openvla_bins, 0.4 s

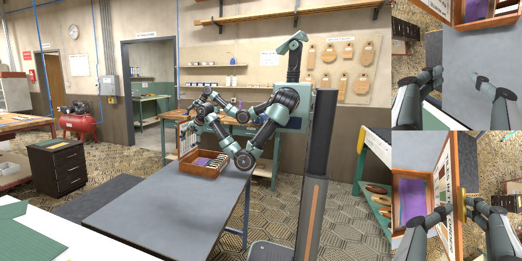R -42 -95 1595, -56 82 8, -79 -57 24, 16, tips 0 -15 143, 12 19 146, -12 16 145. L -44 65 1236, -40 72 57, 77 60 -23, 50, tips 0 34 146, 12 -33 147, -12 -33 147. Base. Camera 1458, 0 -97 -24

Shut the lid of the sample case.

143 129 121 121 126 123 46 128 123 130 128 131 130 128 132 130 128 128 128 128 128 128 101 128 128 128 128 128 128 128 128 128 128 128 128
